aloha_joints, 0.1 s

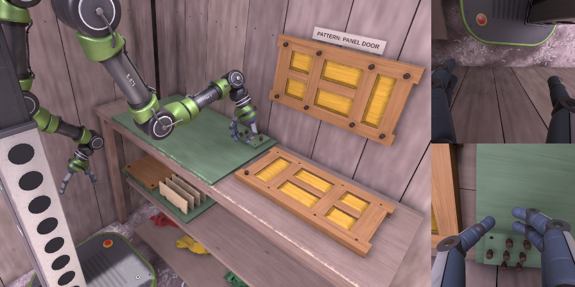R joints 4 18 87 -37 -91 -113, 590 -323 932, -1 1 -100, -23 97 1, 23, tips 0 -20 145, 12 21 147, -12 20 147. L joints 0 -20 68 0 -98 0, 110 220 619, -18 0 -98, -98 0 18, 126, tips 0 75 145, 12 -74 147, -12 -74 147. Torso joints 706. Base. Camera -256 -940 1574, 62 56 -54, 69 -72 5
[-0.006, -0.349, 1.191, 0.003, -1.714, 0.005, 1.00, 0.000, 0.075, 0.145, 0.012, -0.074, 0.147, -0.012, -0.074, 0.147, 0.072, 0.323, 1.514, -0.652, -1.593, -1.977, 0.18, 0.000, -0.020, 0.145, 0.012, 0.021, 0.147, -0.012, 0.020, 0.147, 0.706, 0.000, 0.000, 0.000]

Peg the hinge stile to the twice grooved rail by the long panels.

[-0.005, -0.350, 1.191, 0.003, -1.713, 0.004, 1.00, 0.000, 0.075, 0.145, 0.012, -0.074, 0.147, -0.012, -0.074, 0.147, 0.002, 0.414, 1.376, -0.572, -1.421, -2.127, 0.12, 0.000, -0.013, 0.143, 0.012, 0.015, 0.145, -0.012, 0.015, 0.145, 0.706, 0.000, 0.000, 0.000]
